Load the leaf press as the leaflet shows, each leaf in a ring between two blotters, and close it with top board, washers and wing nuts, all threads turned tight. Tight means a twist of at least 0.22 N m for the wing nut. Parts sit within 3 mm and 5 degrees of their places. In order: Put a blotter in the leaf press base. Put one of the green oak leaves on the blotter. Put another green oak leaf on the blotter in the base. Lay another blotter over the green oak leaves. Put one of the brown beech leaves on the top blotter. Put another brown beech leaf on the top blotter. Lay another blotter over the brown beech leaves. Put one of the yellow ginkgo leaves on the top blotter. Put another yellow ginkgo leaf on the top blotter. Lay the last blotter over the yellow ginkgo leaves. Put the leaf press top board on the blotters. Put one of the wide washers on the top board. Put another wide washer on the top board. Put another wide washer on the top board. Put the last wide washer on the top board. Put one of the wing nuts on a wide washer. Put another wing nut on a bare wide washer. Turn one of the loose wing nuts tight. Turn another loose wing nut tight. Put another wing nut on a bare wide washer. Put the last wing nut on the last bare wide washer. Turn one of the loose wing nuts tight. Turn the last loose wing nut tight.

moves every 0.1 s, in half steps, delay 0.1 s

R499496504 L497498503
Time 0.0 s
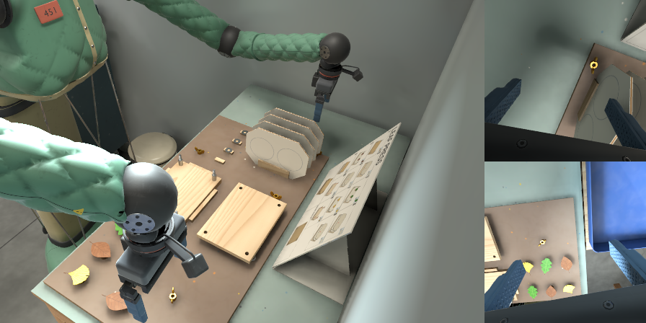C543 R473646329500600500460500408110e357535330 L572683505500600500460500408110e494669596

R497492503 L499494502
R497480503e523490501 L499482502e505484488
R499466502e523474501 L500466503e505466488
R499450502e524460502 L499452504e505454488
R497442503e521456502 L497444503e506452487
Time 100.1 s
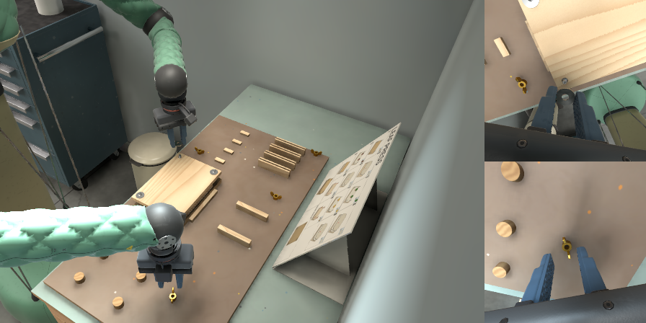C543 R467704360499600500600501501031e354602324 L459691469500600500410500457023e427650591

hold
hold
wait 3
L500498500
hold
hold
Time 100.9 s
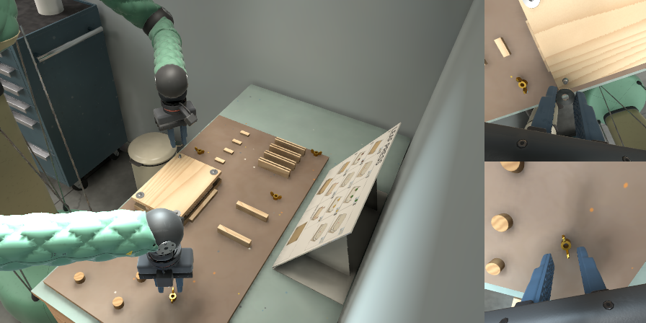C543 R467706360499600500600501505031e354603324 L460691469500600500410500456023e427650591

L497498500500502500500
hold
R498500499 L497502500500500500500
R498518499 L497522500
R497538500 L496544499
R496550502 L496550499
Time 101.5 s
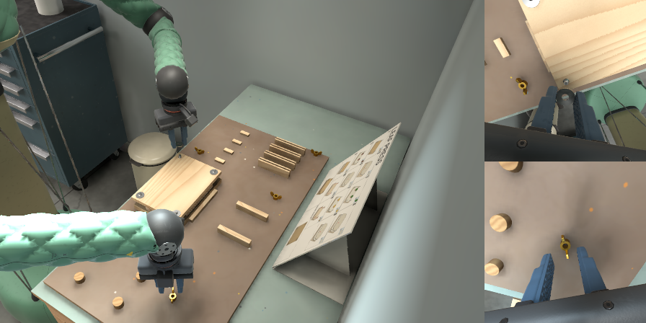C543 R467707359500600500600500504031e355603325 L460693470500600500410500457023e427650591

R499546502501498498500 L497540500
R500526500e517516520 L497528500
R497510500498500499469 L497520500
L496512499
R494498500500500500500 L496504499500500500511
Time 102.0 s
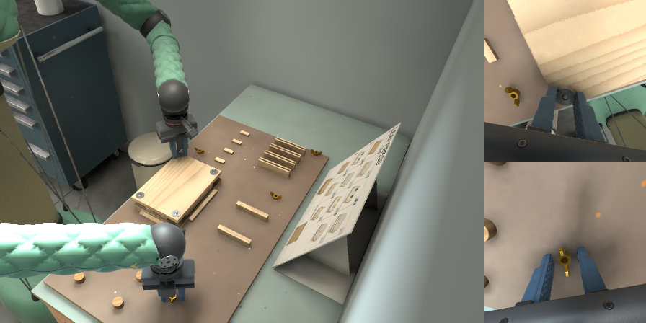C543 R467717359500600500600500505031e356608328 L460704470500600500410500457023e424653591

hold
hold
hold
L500492500
L505472497500498500500
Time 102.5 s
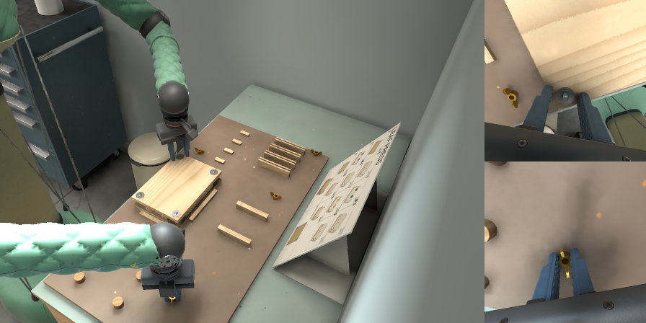C543 R467717360500600500600500505015e356608328 L460705469500600500410500457034e424653591

L518452491500496500500
L548450478500488500497
R497494500 L578464466501482498500
R499474502 L597480459500478500500
R498450509 L600490459500478500500
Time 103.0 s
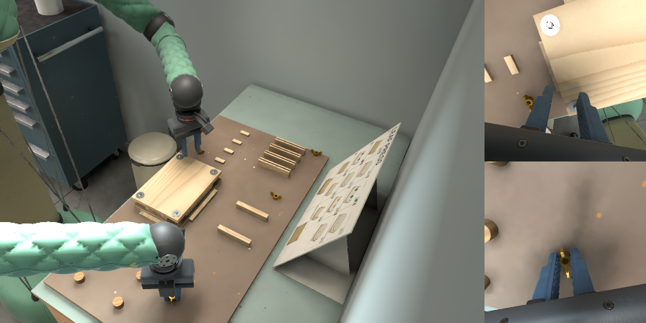C543 R467716360500600500600500505015e356608328 L472696465500600500414500449031e429652585

R496432533500502500500 L600494459498476499500
R492426562500504500500 L603494459500476497500
R491438584500504500500e526484509 L599496460500478497500
R491452594500504500500 L600496459501478498500
R493460601500504500500 L603498459501476498500
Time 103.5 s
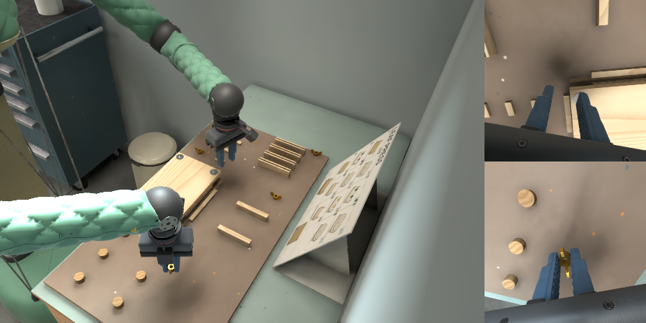C543 R466701373500600500600500503015e356602325 L499695454500600500427500432031e437652567

R493466601502504501500 L600498459500476497500
R492468603502506501500 L596502461498478499500
R489470600500506500500e539504531 L591506464498480499500
R490470599 L585516464500480497500
R492474587500504500500 L570528470500482497500
